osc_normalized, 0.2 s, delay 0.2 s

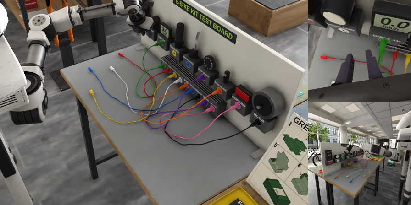R 862 248 211, 46 23 -86, 46 -89 1, 25. Base. Camera 141 -952 1036, 40 63 -67, 84 -54 0

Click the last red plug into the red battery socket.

[-0.050, 0.115, -0.016, -0.007, 0.004, 0.222, 0.55, 0.000, 0.000, 0.000]
